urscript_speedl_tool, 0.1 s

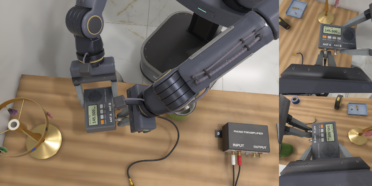R -107 693 238, 7 80 -59, -99 0 -13, 80. L -41 697 185, -52 85 -6, -11 0 99, 13. Camera 815, 1 94 35, 100 -1 0

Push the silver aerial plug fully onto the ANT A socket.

speedl(in_tool([0.000, 0.000, 0.000, 0.00, 0.00, 0.00]), a=5) # right
rq_move(93) # right
speedl(in_tool([0.017, 0.002, 0.011, 0.00, 0.00, 0.00]), a=5) # left
rq_move(254) # left
